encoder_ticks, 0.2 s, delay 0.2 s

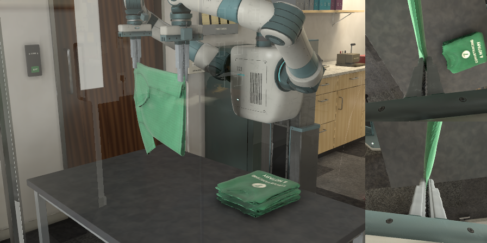R joints 136 53 -104 110 123 -102 -24, 481 -303 427, 1 0 -100, 99 -15 1, 4. L joints 120 30 -88 97 118 -103 -28, 545 130 425, 0 0 -100, -99 14 0, 4. Torso joints 666. Base. Camera 1312 1263 610, -54 -81 -23, -83 56 -2
3595,2647,859,3296,3447,892,1770,4,3409,2393,1052,3152,3391,872,1733,4,666,0,0,2048

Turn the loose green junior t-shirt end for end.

3595,2644,859,3295,3447,891,1772,0,3409,2395,1052,3152,3390,872,1731,0,666,0,0,1959
